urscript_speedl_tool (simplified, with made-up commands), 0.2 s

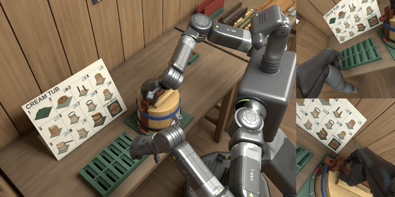R -30 944 833, -2 100 1, -73 -2 68, 11, tips 15 29 123, 16 66 124, 6 44 71, -10 40 64, -22 40 57. L -49 913 542, 0 100 0, 89 0 -46, 59, tips 15 4 124, 15 -97 126, 6 -44 74, -10 -40 66, -21 -39 60. Base. Camera 1146, -3 74 67, 100 4 0

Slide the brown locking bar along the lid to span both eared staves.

right: speedl(in_tool([0.000, 0.004, -0.122, 0.00, 0.00, 0.00]), a=5)
right: rq_move(167)
right: set_thumb([-0.002, -0.015, 0.002])
right: set_index([-0.001, 0.005, -0.001])
right: set_middle([-0.002, -0.001, 0.005])
right: set_ring([0.000, 0.000, 0.000])
right: set_little([0.004, 0.001, 0.005])
left: speedl(in_tool([0.000, 0.000, 0.000, 0.00, 0.00, 0.00]), a=5)
left: rq_move(98)
left: set_thumb([0.000, 0.000, 0.000])
left: set_index([0.000, 0.000, 0.000])
left: set_middle([0.000, 0.000, 0.000])
left: set_ring([0.000, 0.000, 0.000])
left: set_little([0.000, 0.000, 0.000])
set_base([0.000, 0.000, 0.00])
